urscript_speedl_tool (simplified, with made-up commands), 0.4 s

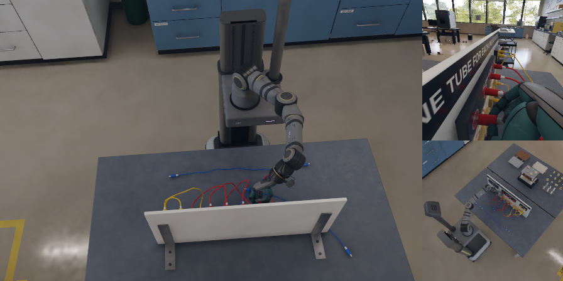R 131 1345 574, -9 75 -66, -99 1 14, 1, tips 9 29 89, 15 47 92, 5 38 53. Base. Camera 1574, -3 84 54, 100 3 0

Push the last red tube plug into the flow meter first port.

speedl(in_tool([0.008, -0.008, 0.007, -0.02, -0.01, 0.02]), a=5)
rq_move(255)
set_thumb([0.000, 0.000, 0.000])
set_index([0.000, 0.000, 0.000])
set_middle([0.000, 0.000, 0.000])
set_base([0.000, 0.000, 0.000])
